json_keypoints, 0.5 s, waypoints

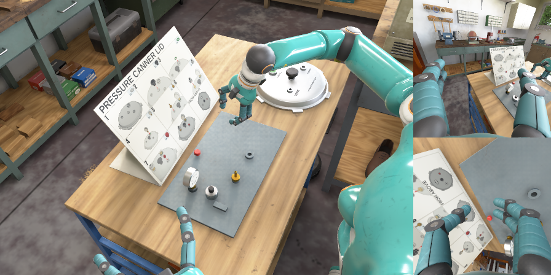R 547 -228 973, 38 0 -92, -86 37 -35, 40, tips 0 -29 145, 12 28 147, -12 28 146. L 451 288 1182, 88 -47 -7, -47 -88 2, 126, tips 0 75 145, 12 -74 147, -12 -74 147. Base. Camera 211 446 1709, 35 -56 -75, -88 -47 -7
{"right": {"points": [500.9, -227.8, 1083.8, 572.4, -238.9, 983.5, 520.8, -216.8, 962.2], "thumb": [0.0, -29.3, 145.5], "index": [11.5, 28.0, 146.6], "middle": [-11.5, 27.6, 146.4]}, "left": {"points": [345.4, 344.0, 1191.0, 416.8, 223.3, 1183.8, 485.2, 352.3, 1180.2], "thumb": [0.0, 75.1, 145.4], "index": [11.5, -74.1, 146.5], "middle": [-11.5, -74.1, 146.5]}, "base": [0.0, 0.0, 0.000]}

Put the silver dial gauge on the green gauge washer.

{"right": {"points": [550.1, -29.5, 1098.2, 588.0, -30.2, 980.5, 528.4, -27.4, 976.5], "thumb": [0.0, -29.4, 145.4], "index": [11.5, 27.5, 146.5], "middle": [-11.5, 27.7, 146.4]}, "left": {"points": [345.2, 344.3, 1190.7, 416.4, 223.3, 1183.8, 485.1, 352.2, 1180.0]}, "base": [-0.1, 0.1, 0.000]}
